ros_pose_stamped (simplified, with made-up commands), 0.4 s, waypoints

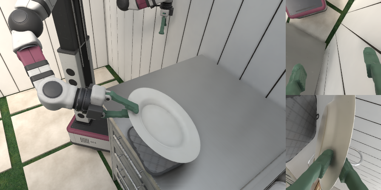R 376 -573 152, 92 25 -31, 28 14 95, 3. L 373 211 37, 0 0 -100, 0 100 0, 100. Camera 450 -926 568, -10 71 -70, 98 20 7
right_pose: {position: {x: 0.3765, y: -0.5731, z: 0.1521}, orientation: {x: 0.474, y: 0.656, z: 0.455, w: 0.372}}
right_gripper: {position: 0.0033}
left_pose: {position: {x: 0.3725, y: 0.2107, z: 0.0372}, orientation: {x: 0.000, y: 1.000, z: 0.001, w: 0.001}}
left_gripper: {position: 0.1000}

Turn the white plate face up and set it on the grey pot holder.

right_pose: {position: {x: 0.3820, y: -0.5719, z: 0.1226}, orientation: {x: 0.505, y: 0.600, z: 0.475, w: 0.399}}
right_gripper: {position: 0.0004}
left_pose: {position: {x: 0.3719, y: 0.2115, z: 0.0371}, orientation: {x: 0.000, y: 1.000, z: 0.001, w: 0.001}}
